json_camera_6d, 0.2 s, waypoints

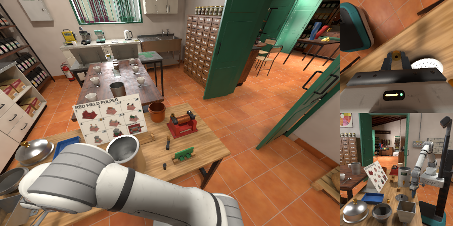R -443 449 545, 0 75 66, -99 -8 9, 25. Base. Camera 719, 0 -75 -66
{"arm": {"position": [-0.443, 0.449, 0.545], "rotation": [-0.121, 0.655, -0.746, -0.993, -0.076, 0.093], "gripper": 0.025}, "base": [0.000, 0.000, 0.000]}

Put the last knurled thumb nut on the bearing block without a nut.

{"arm": {"position": [-0.443, 0.448, 0.544], "rotation": [-0.121, 0.655, -0.746, -0.993, -0.076, 0.094], "gripper": 0.000}, "base": [0.000, 0.000, 0.000]}
